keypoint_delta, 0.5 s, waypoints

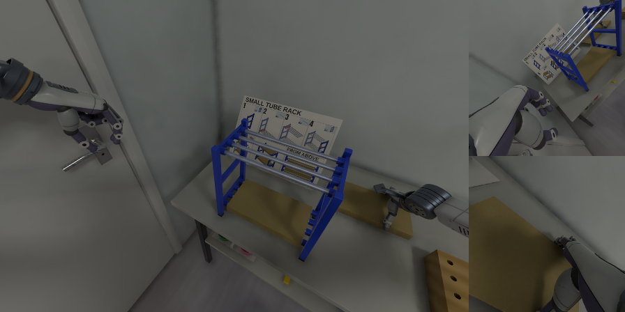R 549 620 392, -1 100 -2, 49 2 87, 96, tips 15 -36 106, 21 130 107, 4 131 108, -13 131 105, -31 125 83. L -288 253 335, 0 100 0, -71 0 -71, 30, tips 15 -24 125, 24 -69 125, 6 -69 125, -10 -40 66, -21 -40 59. Base. Camera 632, 0 66 75, 100 0 0

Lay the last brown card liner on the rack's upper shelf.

R445502396506500497493500504t500501501i499497502m500500500r500500500l500500501 L500500500t500501500i500500500m500500500r500500500l500500500 B500500500
